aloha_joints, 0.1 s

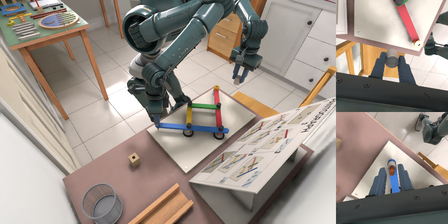R joints 119 -5 109 134 79 59 37, 209 -454 77, 0 0 -100, -37 93 0, 26. L joints 102 -18 -98 51 -73 88 131, 460 -158 137, 0 0 -100, -89 46 0, 26. Torso joints 406. Base. Camera 429 -863 634, -26 61 -75, 92 39 0
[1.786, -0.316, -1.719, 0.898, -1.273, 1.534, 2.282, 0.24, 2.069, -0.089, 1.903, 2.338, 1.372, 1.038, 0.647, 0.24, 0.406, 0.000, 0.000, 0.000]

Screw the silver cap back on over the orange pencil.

[1.787, -0.315, -1.719, 0.899, -1.273, 1.534, 2.283, 0.00, 2.073, -0.094, 1.895, 2.339, 1.362, 1.044, 0.652, 0.24, 0.406, 0.000, 0.000, 0.000]
